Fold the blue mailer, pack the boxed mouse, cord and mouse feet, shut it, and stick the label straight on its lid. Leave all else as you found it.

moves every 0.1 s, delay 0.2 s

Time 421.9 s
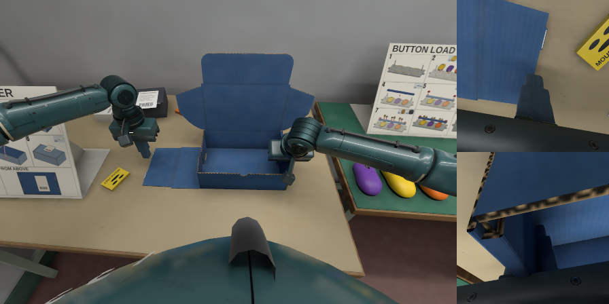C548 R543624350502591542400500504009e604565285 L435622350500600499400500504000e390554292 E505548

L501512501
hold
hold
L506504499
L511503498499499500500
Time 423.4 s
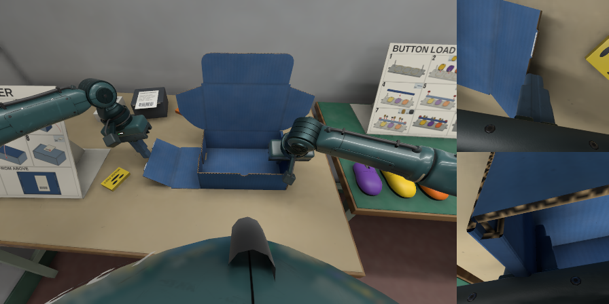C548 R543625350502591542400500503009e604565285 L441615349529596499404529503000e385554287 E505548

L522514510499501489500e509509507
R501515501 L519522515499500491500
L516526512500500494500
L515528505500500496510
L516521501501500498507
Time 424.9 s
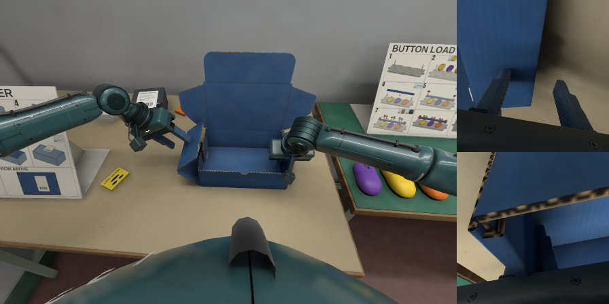C548 R544625351503591542400501505009e603565285 L469608354552582523415549517064e388557289 E505548

L529505494502498505500
L524506493501497508500
L518506495501497511500
L510507499502495513500
L504509502502494515494
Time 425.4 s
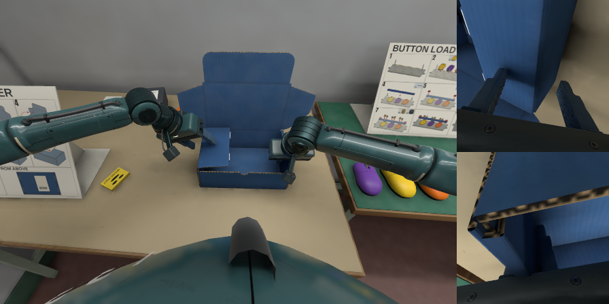C548 R543625351502591542400500504009e603565285 L484608351543584532410539518064e397558297 E505548

L500511503502493517500
L498514504502493517494
L497516504502493516500
L497517504502494514500
L499519503502496509500
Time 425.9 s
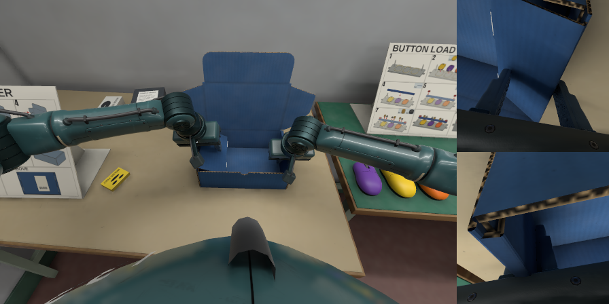C548 R543625351502591542400500504009e603565285 L486614352510591540401508506053e410558305 E505548

L499521501
L499515501
hold
hold
hold
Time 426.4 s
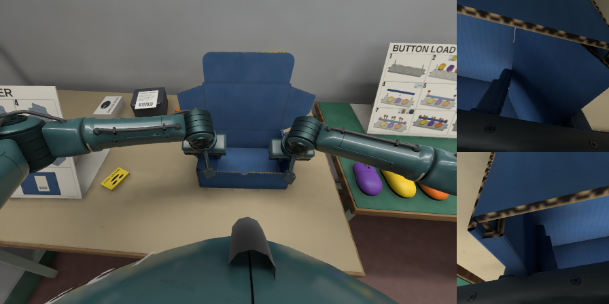C548 R543625351502591542400500504009e603565285 L485621352501591542400500503053e414561306 E505548

hold
hold
L500501501
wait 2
L499502503499500500491
L498503505499500500481
L497503505
L497503505500500500486
L497502504e497496500
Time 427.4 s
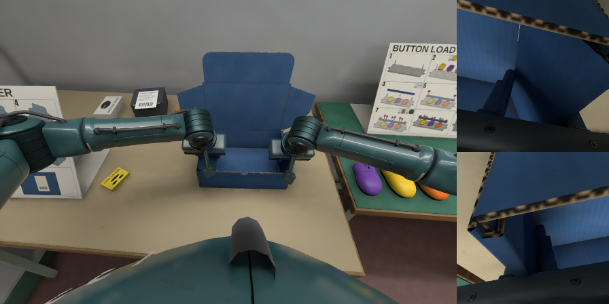C548 R543625351502591542400500504009e603565285 L485621353501591542400500503037e414561306 E505548

L498501503500501500490
L497501503
L498500502500500500490
L497500502
L498500502
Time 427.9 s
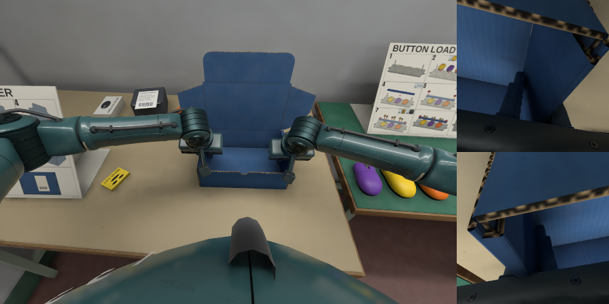C548 R544625351502591542400500505009e603565285 L483621354501591542400500503019e412560306 E505548

hold
hold
L499500502500500500493
L499500502500500500493
L500500502500500500495
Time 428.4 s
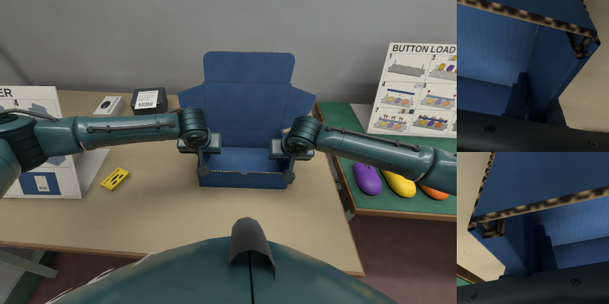C548 R543625351502591542400500505009e603565285 L482621354501591542400500503012e412560305 E505548

L500500502500500500495
L501501502500500500495
L500503502
L500505502
hold
